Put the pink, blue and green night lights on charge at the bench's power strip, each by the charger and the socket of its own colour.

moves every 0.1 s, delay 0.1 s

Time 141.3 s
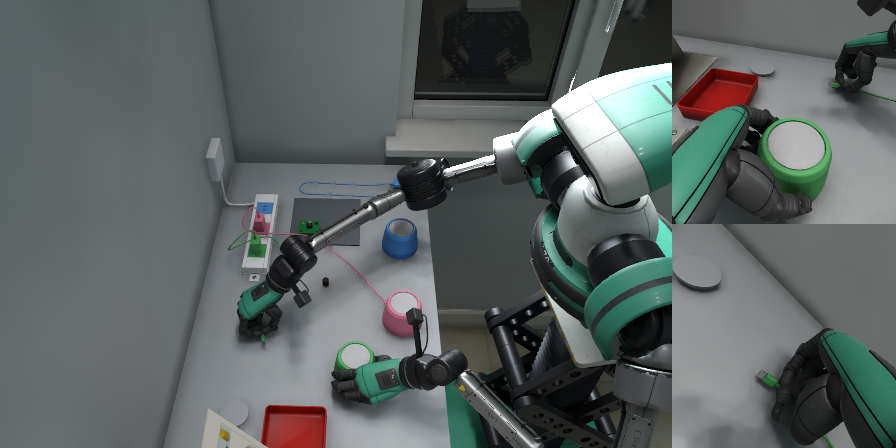C545 R456776436503599489404500471000t517538607i519551608m507543569r490541562l479540556e545724500 L508770411472576558591501542077t517496625i522403625m504403625r488409621l473412610e605745334

R522486480494495498500
R528488479494494498500e503504513
R530492482494494497500m499500501e505505515
R533497485494494497500e507508516
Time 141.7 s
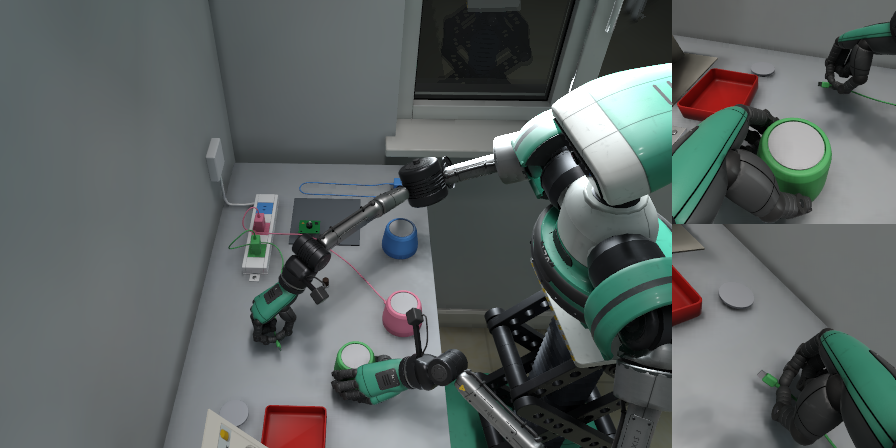C545 R466771429506598482407499464000t517538607i519551608m507543569r490541562l479540556e546725505 L508770411472576558591501542077t517496625i522403625m504403625r488409621l473412610e605745334

R534499487494495497500l500500501
R533501490494495497500r500499501
R531502494494494497500m500501501
R524505503494494497500
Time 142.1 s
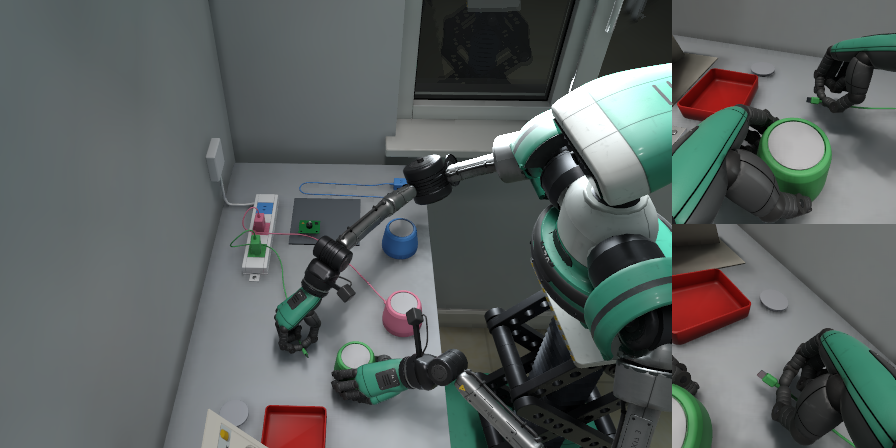C545 R480770423511596474410499457000t517538607i519551608m506543570r490541562l479540557e550729511 L508770411472576558591501542077t517496625i522403625m504403625r488409621l473412610e605745334

R517507511495495497500
R513509517495495496500 Lt498449487
R511509519495495496500
R510510521495495497500
